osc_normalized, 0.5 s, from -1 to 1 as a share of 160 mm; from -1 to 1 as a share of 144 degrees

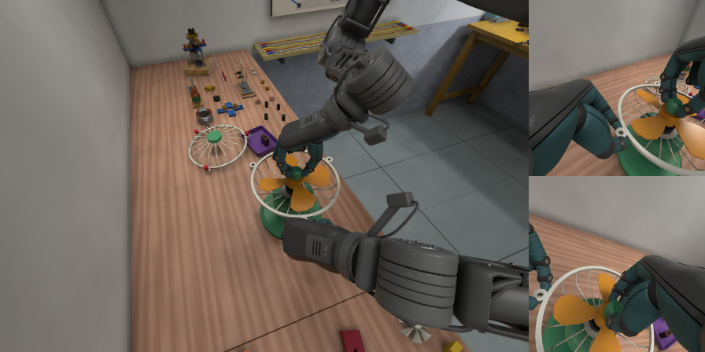R 394 -2 175, 1 2 -100, 87 -49 0, 18, tips 15 30 124, 24 63 124, 6 63 125, -10 42 56. L 425 101 146, -28 -58 -77, -90 44 1, 4, tips 15 -33 124, 16 -59 125, 7 -45 63, -10 -43 56. Base. Camera 568 296 560, -21 -61 -76, -94 34 -1

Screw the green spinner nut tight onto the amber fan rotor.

[-0.005, 0.001, 0.001, 0.000, 0.001, -0.004, 0.93, -0.007, -0.065, 0.030, 0.002, 0.027, 0.017, 0.001, 0.032, 0.017, 0.000, 0.006, 0.001, 0.000, 0.000, 0.000, 0.000, 0.000, 0.000, 1.00, -0.001, 0.064, 0.024, -0.012, -0.057, 0.030, 0.000, 0.000, 0.000, 0.000, 0.000, 0.007, 0.000, 0.000, 0.000]
